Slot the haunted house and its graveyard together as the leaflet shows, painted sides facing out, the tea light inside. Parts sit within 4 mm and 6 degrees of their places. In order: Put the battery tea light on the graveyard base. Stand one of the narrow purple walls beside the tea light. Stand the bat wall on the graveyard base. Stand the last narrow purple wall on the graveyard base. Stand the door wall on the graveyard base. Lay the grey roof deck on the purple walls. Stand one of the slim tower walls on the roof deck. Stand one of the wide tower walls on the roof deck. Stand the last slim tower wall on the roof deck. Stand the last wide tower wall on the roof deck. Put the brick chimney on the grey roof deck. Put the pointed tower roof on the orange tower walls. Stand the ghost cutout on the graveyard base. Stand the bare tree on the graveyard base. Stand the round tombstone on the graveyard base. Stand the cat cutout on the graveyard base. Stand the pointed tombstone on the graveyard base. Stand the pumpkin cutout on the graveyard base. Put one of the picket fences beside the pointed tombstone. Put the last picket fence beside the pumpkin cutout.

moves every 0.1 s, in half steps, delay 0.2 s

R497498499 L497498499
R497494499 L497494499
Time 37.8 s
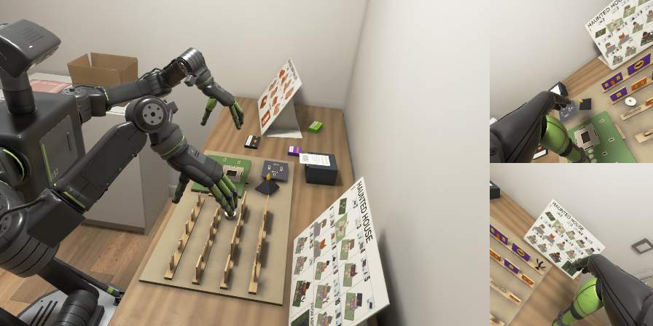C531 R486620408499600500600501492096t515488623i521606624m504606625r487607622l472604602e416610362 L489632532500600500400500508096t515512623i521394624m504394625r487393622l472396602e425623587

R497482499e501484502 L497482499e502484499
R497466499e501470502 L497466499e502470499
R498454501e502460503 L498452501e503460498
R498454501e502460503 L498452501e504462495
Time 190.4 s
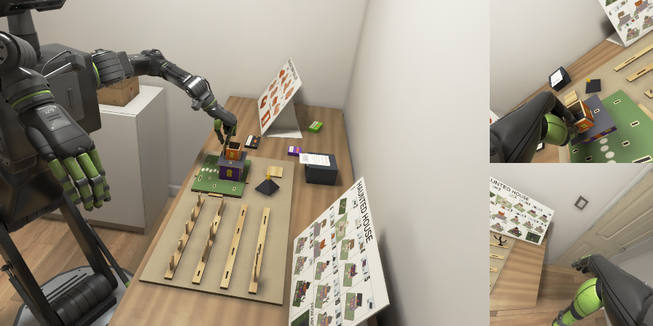C531 R436592378500600500583501444096t515488623i521606624m504606625r487607622l472604602e353582373 L493661555505600499400505508000t515463625i517448626m507456569r490459561l479460555e416611616

L502502499
L497502499
L496502500
L496504500
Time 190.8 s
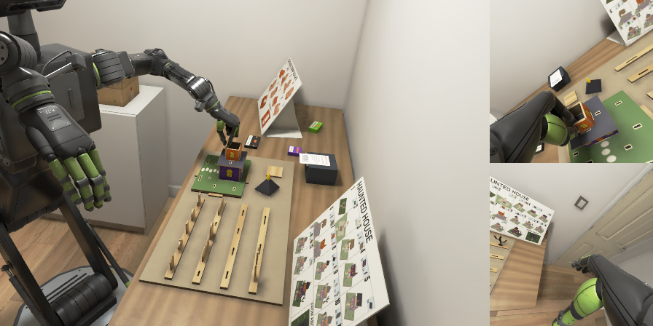C531 R436592378499600500583501444096t515488623i521606624m504606625r487607622l472604602e353582373 L495662555504600500400504508000t515463625i517448626m507456569r490459561l479460555e418610615

L497504499
hold
hold
L498498501
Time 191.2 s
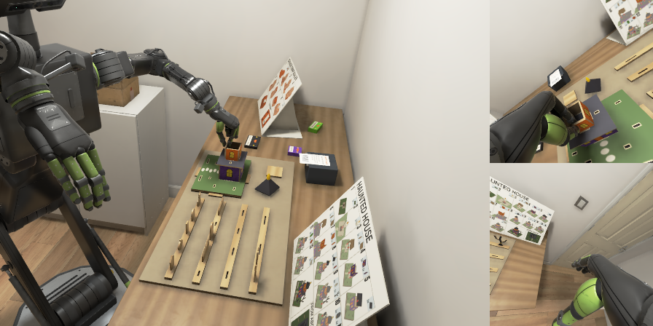C531 R436592378500600500583501444096t515488623i521606624m504606625r487607622l472604602e352581373 L495663555504600499400504508000t515463625i517448626m507456569r490459561l479460555e418610615

hold
hold
L497500499
L497502499
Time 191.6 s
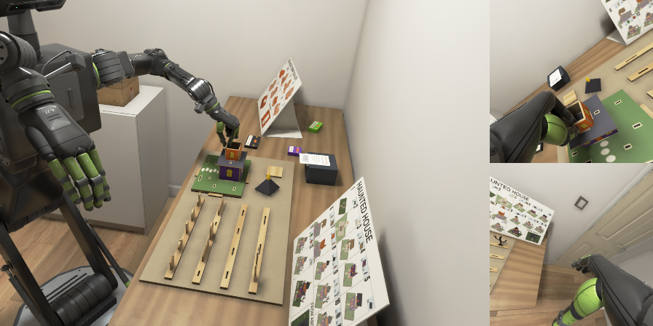C531 R436592378500600500583501444096t515488623i521606624m504606625r487607622l472604602e352581373 L495663555504600499400504508000t515463625i517448626m507456569r490459561l479460555e418610615

L497504499
L497502499
hold
hold
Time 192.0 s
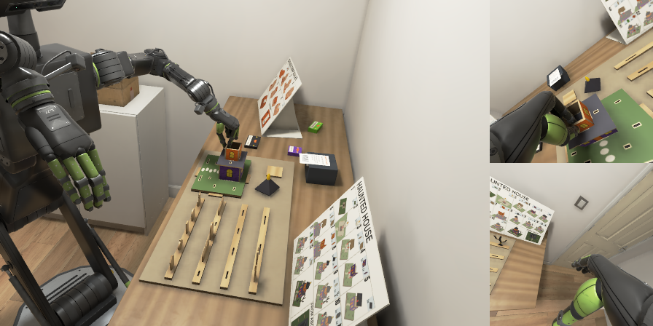C531 R436592378500600500583501444096t515488623i521606624m504606625r487607622l472604602e352582373 L495664555504600500400504508000t515463624i517448626m507456569r490459561l479460555e418610615

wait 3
Lt501497499i500502499
Lt501500500i500499500
Lt500502500i500498500
Lt500504500i499495501
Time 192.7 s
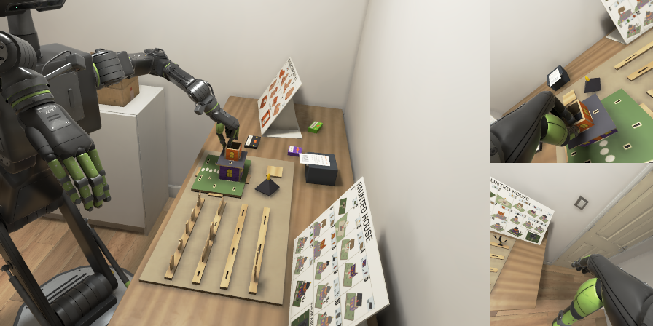C531 R436592378500600500583501444096t515488623i521606624m504606625r487607622l472604602e353582373 L495664555504600499400504508000t515464625i517449625m507456569r490459561l479460555e418610615

Lt500508499i498486500m500500501r500500501l500500501
Lt500508499i498483499m500500503r500500502l500501502
Lt500504500i499488499m500500504r500500503l501501503
Lt500498500i500497499m500501503
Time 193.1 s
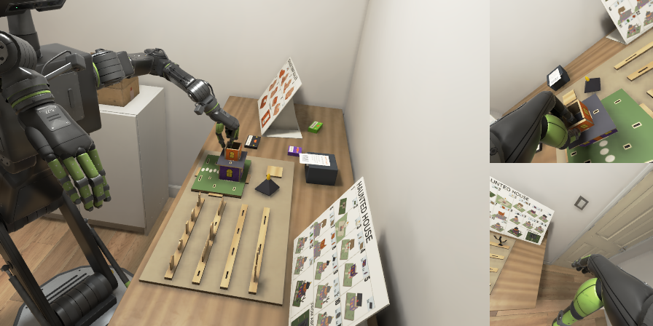C531 R436592378500600500583501444096t515488623i521606624m504606625r487607622l472604602e353582373 L495664555504600499400504508010t515472624i515437625m507456571r490459562l478461556e418610615

Lm499500502r500500502l500500502
Li500503500m499500502r500500502l500500502
hold
L498498501m500500501
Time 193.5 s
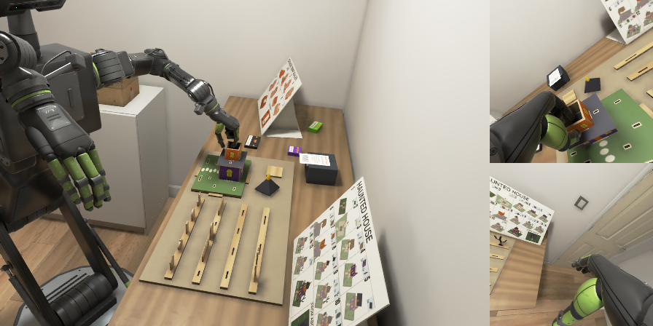C531 R436592378500600500583501444096t515488623i521606624m504606625r487607622l472604602e352581373 L495664555504600499400504508008t515469624i515436625m506456574r491459565l479461559e418610615

Lr500501501
L497488499
L497470499
L493460484
L485462455505500501500e539490491
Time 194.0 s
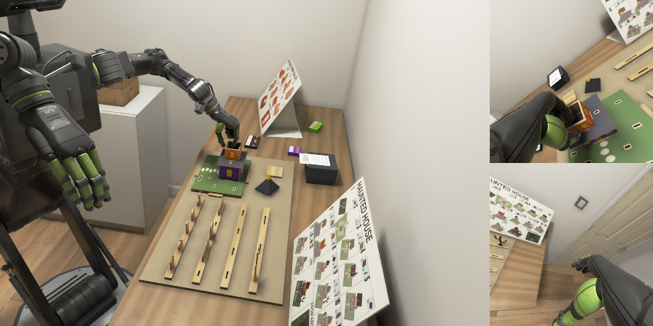C531 R436592378499600500583501444096t515488623i521606624m504606625r487607622l472604602e352582373 L495662555504600499400504508007t515469624i515437625m506456574r491460566l479461560e418610615

L478470427508502502500e570466481
L472482405510502501500e599442467
L468492396510502501500e615434448
L467496394509502499500e623436425
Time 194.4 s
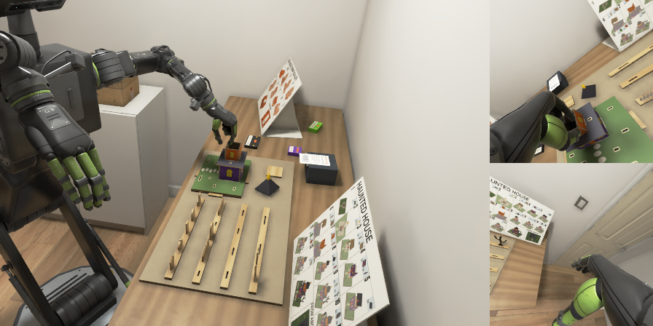C531 R436591379500600500583501444096t515488623i521606624m504606625r487607622l472604602e353582373 L491656541503600504400503509007t515469624i515437625m506456574r491460566l479461560e431603611

L467498394509502499500e622442404
L465500395510502501500e614452383
L465504395508504502500e600456371
L468506396509504499500
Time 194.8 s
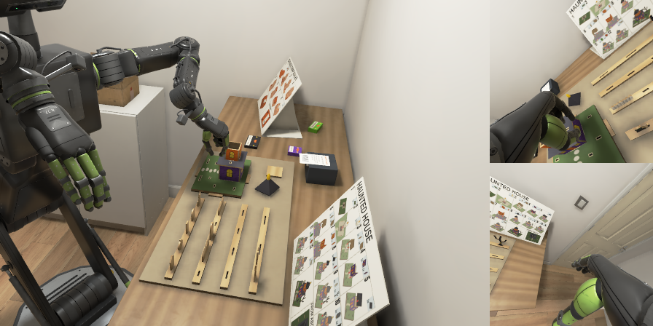C531 R436592378499600500583501444096t515488623i521606624m504606625r487607622l472604602e352581373 L484656518504599512401503510007t515469624i515437625m506456574r491460566l479461560e457591591

L468508396509502499500
L468512396510502501500
L469516397510502501500e535496356
L469522400509504499500e519502360
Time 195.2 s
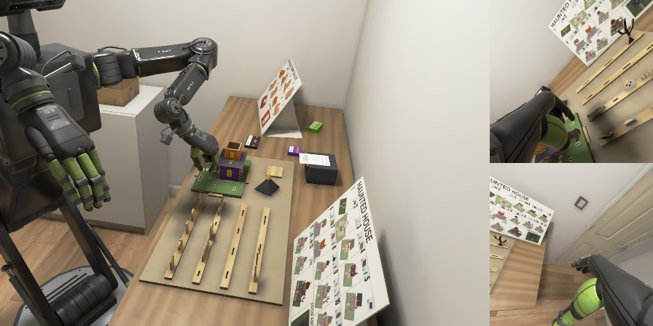C531 R436592378499600500583501444096t515488623i521606624m504606625r487607622l472604602e352581373 L478658496504598519401502512007t515469624i515437625m506456574r491460566l479461560e472586560

L468530403509504499500e508518369
L471540408509502499500e497528374
L476550421507502500500
L481562441507502500500
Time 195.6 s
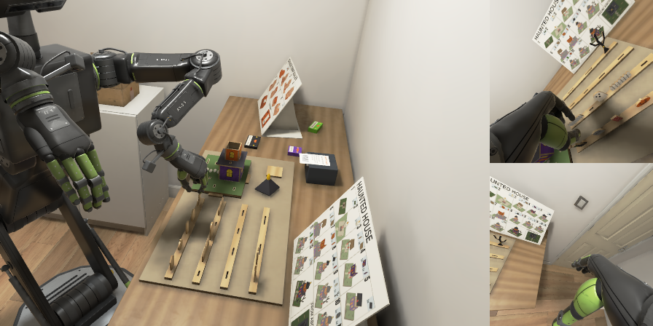C531 R436591378500600501583501444096t515488623i521606624m504606625r487607622l472604602e352581373 L471665475505596526401501514007t515469624i515437625m506456574r491460566l479461560e474589530

L488562465504502500500
L494556485502502499500
L496546498502502499500
L499534503e496518489
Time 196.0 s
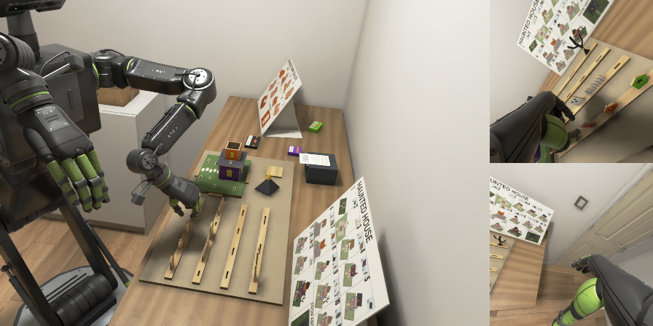C531 R436592378500600501583501444096t515488623i521606624m504606625r487607622l472604602e352581373 L469678465505595530401500515007t515469624i515437625m506456574r491460566l479461560e472598517

L499520503e498506492
Le499504498
L499500503
hold
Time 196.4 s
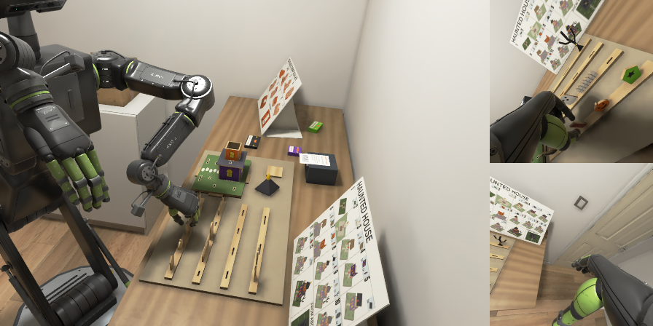C531 R436592378499600501583501444096t515488623i521606624m504606625r487607622l472604602e352582373 L468683465505595531401500516007t515469624i515437625m506456574r491460566l479461560e471601515

hold
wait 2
L500498504
hold
hold
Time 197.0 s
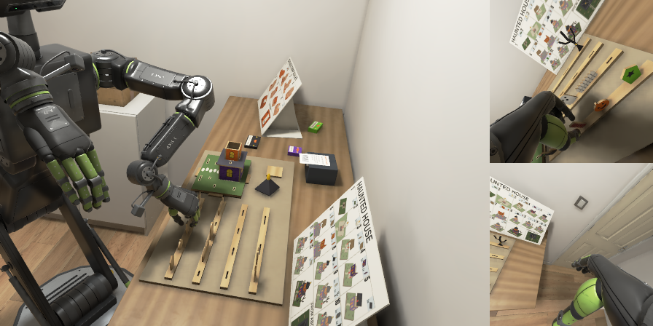C531 R436592378500600501583501444096t515488623i521606624m504606625r487607622l472604602e352581373 L469683466505595531401500516007t515469624i515437625m506456574r491460566l479461560e471601516

hold
Lt500496500i500504500
hold
Lt500496500i500504500
Lt500496500i500504500
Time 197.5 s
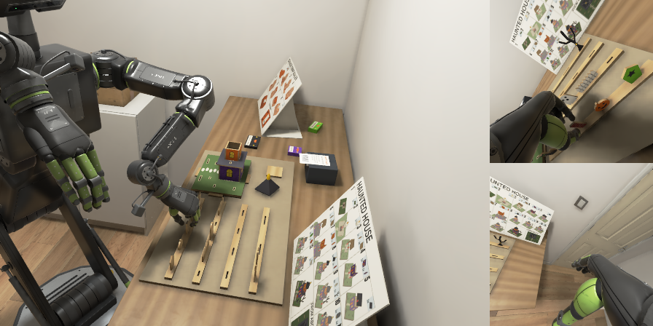C531 R436592378500600501583501444096t515488623i521606624m504606625r487607622l472604602e352581373 L469683466505595531401500516003t515467624i516440625m506456574r491460566l479461560e471601516

Lt500496500i501504500
Lt500496500i501504500
Lt500496500i501505500
Lt500496500
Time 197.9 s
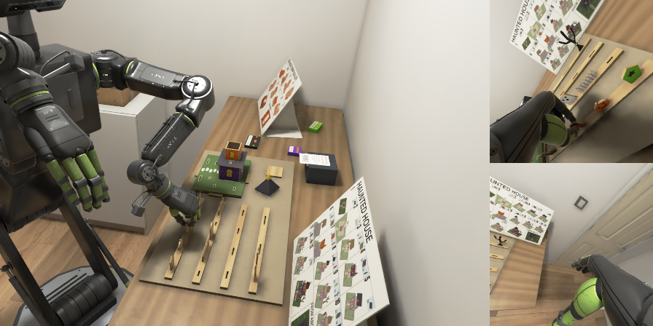C531 R436592378500600501583501444096t515488623i521606624m504606625r487607622l472604602e352581373 L469683466505595531401500516000t515462624i516444625m506456574r491460566l479461560e471601516

Lt500499499i500502499
Lt500496498i500504498m500500498r499499498l500500498
Lm500500497r500500497
Lt501494499i501505499m500500497l500500497
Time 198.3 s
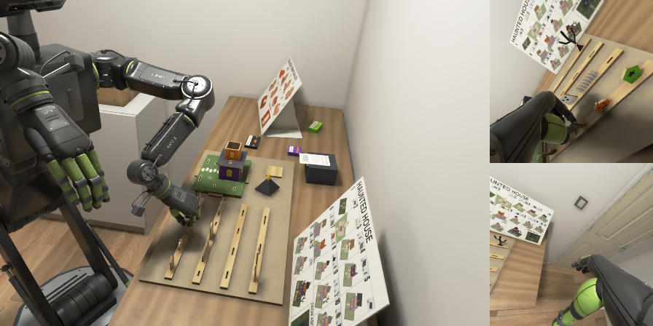C531 R436592378500600501583501444096t515488623i521606624m504606625r487607622l472604602e352581373 L469683466505595531401500516000t515462624i516445625m506456574r490460566l479461559e471601516

L499490503m500500497r500500497
L499474503m500500497l500499498
L500452504
L500432507e506458515
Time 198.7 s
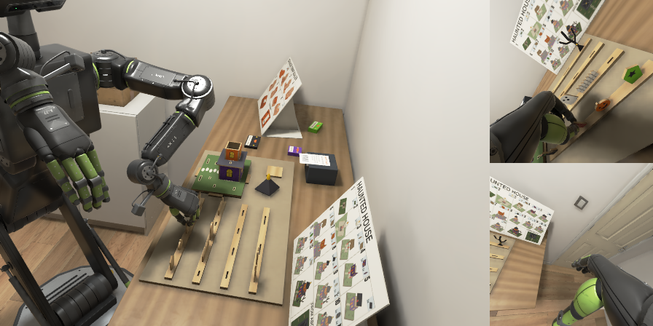C531 R436592378500600501583501444096t515488623i521606624m504606625r487607622l472604602e352581373 L469681466505595531401500516000t515461624i517445626m506456570r490460562l479461556e471600516

L505420520499498498500i500506498m500500499r500499499e508448530
L514416538e509446546
L520424558499498498500e509452567
L527436572499498498500e508458584
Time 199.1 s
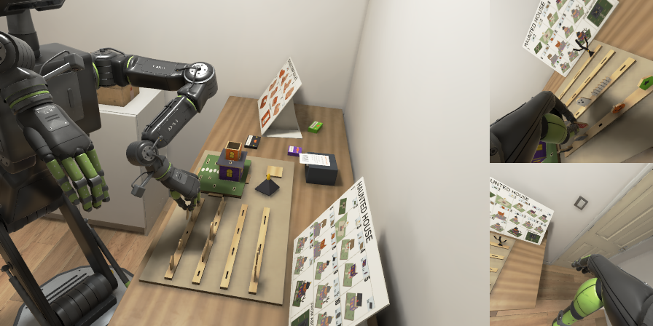C531 R436592378500600501583501444096t515488623i521606624m504606625r487607622l472604602e352582373 L471663471506595530401502515000t515461625i516445626m506456568r490459561l478460556e473589523

L532452586501498497500e504472593
L535466593e499480603
L534478596502498499500e492488607
L534486596501498497500e485496611
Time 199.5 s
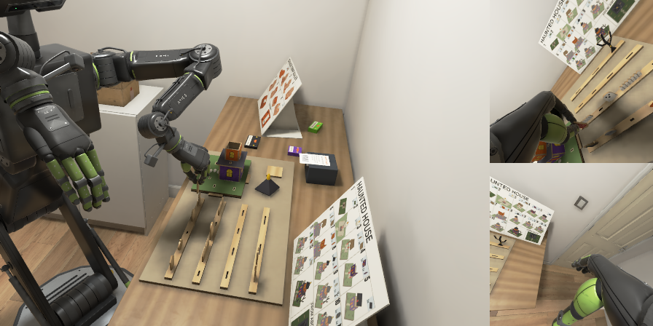C531 R436592378500600501583501444096t515488623i521606624m504606625r487607622l472604602e352581373 L478654490507595530401503514000t515461625i516445626m506456568r490459561l478460556e474582544

L534492596501498497500e477502609
L534496596501498497500
L536500595501498497500
L537500597
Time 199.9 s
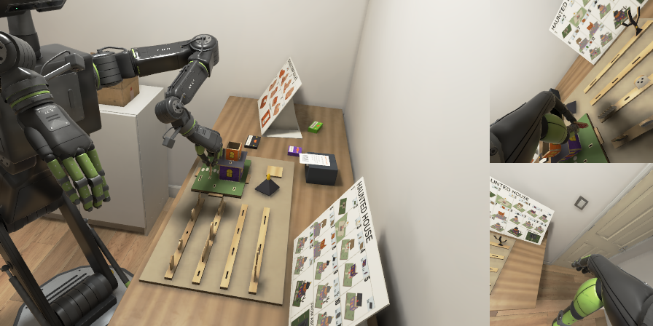C531 R436592378500600501583501444096t515488623i521606624m504606625r487607622l472604602e352582373 L485653508508595530401504512000t515461625i516445626m506456568r490459561l478460556e469583568

L534502596499498498500
L533502594500498496500
L532504588
L527508577501498497500
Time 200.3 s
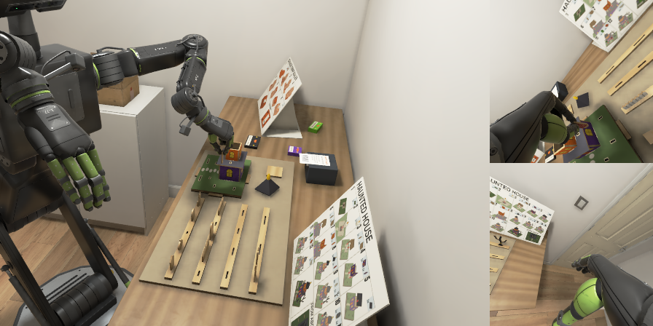C531 R436591378500600501583501444096t515488623i521606624m504606625r487607622l472604602e352582373 L493654529509595530401506511000t515461625i516445626m506456568r490459561l478460556e456590592

L520516558
L512526535
L504532519
L499528505
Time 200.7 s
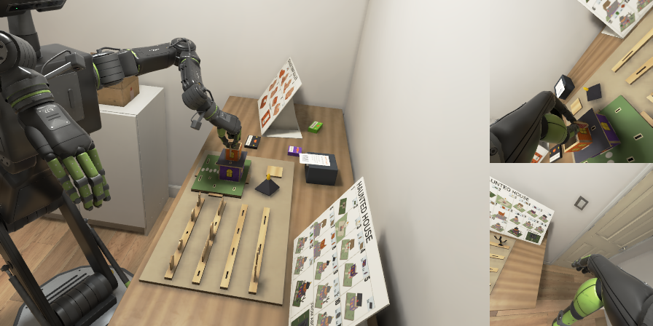C531 R436591378500600500583501444096t515488623i521606624m504606625r487607622l472604602e352582373 L498659542510595530401507510000t515461625i516445626m506456568r490459561l478460556e446596602

L498518501
L497506499
hold
hold
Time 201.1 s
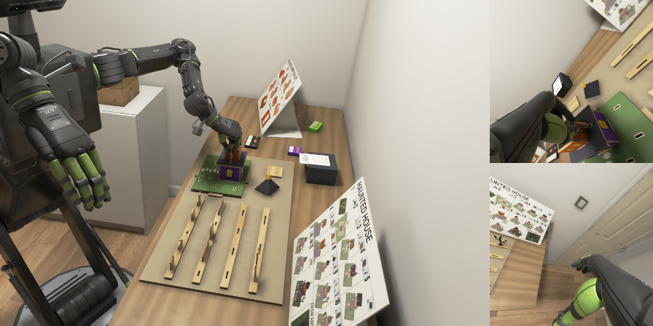C531 R436592378499600500583501444096t515488623i521606624m504606625r487607622l472604602e352582373 L498662542510595530401507510000t515461625i516445626m506456568r490459561l478460556e447596601

hold
hold
Lt500495498i501506498l501500499
L496496498
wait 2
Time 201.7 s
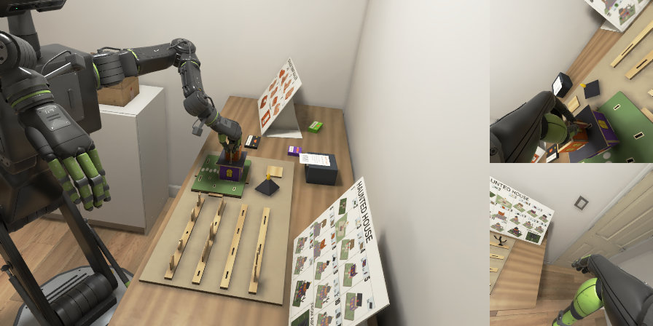C531 R436592378500600500583501444096t515488623i521606624m504606625r487607622l472604602e352582373 L498662542510595530401507510000t515461624i516446626m506456568r490459561l479460555e447596601

hold
L499500498499498498500
L499502498
L498504501
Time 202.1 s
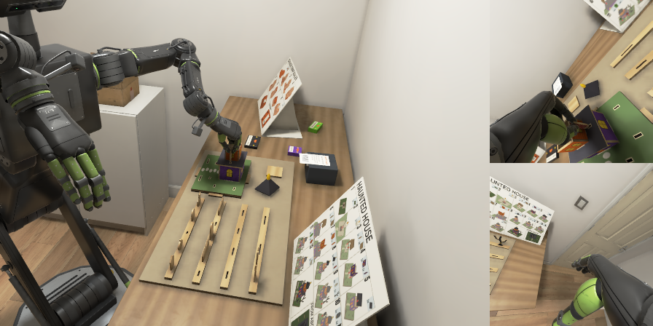C531 R436592378500600500583501444096t515488623i521606624m504606625r487607622l472604602e352582373 L498662542510595530401507510000t515461624i516446626m506456568r490459561l479460555e447596601

L498504501499500498500
L497502499
L497502499
L497504499
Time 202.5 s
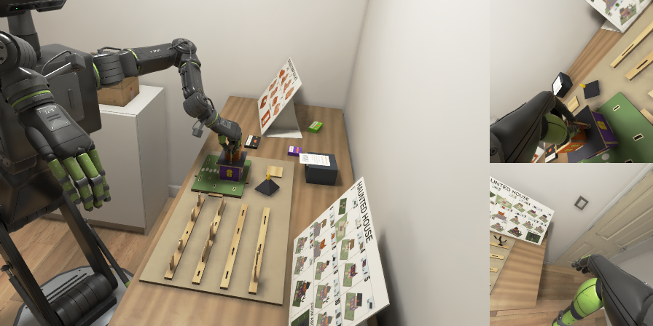C531 R436592378500600500583501444096t515488623i521606624m504606625r487607622l472604602e352582373 L498664542511595529401508509000t515461624i516446626m506456568r490459561l479460555e447596601

L497504499
L497502499
hold
hold
